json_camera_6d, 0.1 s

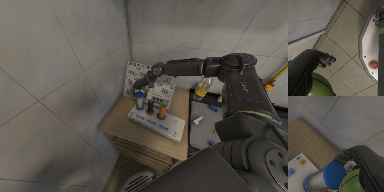R -27 -6 641, 1 70 71, -97 -16 18, 59, tips 15 10 125, 24 84 126, 7 84 126, -10 40 66, -22 39 59. L -235 807 547, 54 84 1, 69 -43 -58, 96, tips 15 12 123, 21 -106 124, 4 -106 125, -13 -107 122, -28 -104 102. Base. Head -25 45. Camera 1445, 0 -71 -71
{"right": {"position": [-0.027, -0.006, 0.641], "rotation": [-0.237, 0.695, -0.679, -0.971, -0.160, 0.176], "gripper": 0.059, "thumb": [0.015, 0.010, 0.125], "index": [0.024, 0.084, 0.126], "middle": [0.007, 0.084, 0.126], "ring": [-0.010, 0.040, 0.066], "little": [-0.022, 0.039, 0.059]}, "left": {"position": [-0.235, 0.807, 0.547], "rotation": [0.480, -0.319, 0.817, 0.694, -0.431, -0.576], "gripper": 0.096, "thumb": [0.015, 0.012, 0.123], "index": [0.021, -0.106, 0.124], "middle": [0.004, -0.106, 0.125], "ring": [-0.013, -0.107, 0.122], "little": [-0.028, -0.104, 0.102]}, "base": [0.000, 0.000, 0.000], "head": [-0.436, 0.785]}

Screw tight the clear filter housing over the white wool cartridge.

{"right": {"position": [-0.027, -0.005, 0.641], "rotation": [0.092, 0.705, -0.703, -0.996, 0.073, -0.057], "gripper": 0.059, "thumb": [0.014, 0.009, 0.124], "index": [0.024, 0.083, 0.126], "middle": [0.006, 0.084, 0.126], "ring": [-0.010, 0.040, 0.066], "little": [-0.021, 0.039, 0.058]}, "left": {"position": [-0.236, 0.807, 0.547], "rotation": [0.480, -0.318, 0.818, 0.695, -0.431, -0.576], "gripper": 0.096, "thumb": [0.015, 0.012, 0.123], "index": [0.021, -0.106, 0.124], "middle": [0.004, -0.106, 0.125], "ring": [-0.013, -0.107, 0.122], "little": [-0.028, -0.104, 0.102]}, "base": [0.000, 0.000, 0.000], "head": [-0.434, 0.785]}
